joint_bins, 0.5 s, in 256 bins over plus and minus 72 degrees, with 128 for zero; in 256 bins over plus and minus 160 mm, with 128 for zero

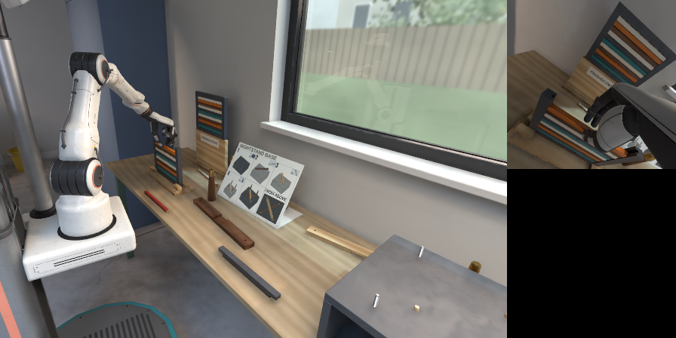R joints -61 25 92 -60 53 67, 480 541 983, 5 1 -100, 99 14 5, 14, tips 21 49 176, 33 84 177, 8 85 177, -14 61 79, -31 59 72. Torso joints 499. Base. Camera 71 -948 1461, 52 77 -38, 84 -54 5

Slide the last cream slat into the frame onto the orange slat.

135 126 120 134 131 112 49 128 125 128 129 130 128 129 131 128 128 125 135 128 125 136 128 128 128 128
